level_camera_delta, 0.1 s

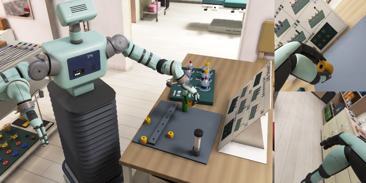R -405 694 792, 0 100 0, 59 0 -81, 81, tips 13 -10 103, 18 89 104, 3 90 105. L 243 782 1121, 0 100 0, -92 0 38, 21, tips 13 -23 104, 20 -56 105, 5 -56 105. Base. Camera 925, -2 53 85, 100 3 0

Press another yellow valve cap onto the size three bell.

R500500500500500500500 L521494549501492500485t501486496i499508498m500507498 B500500500
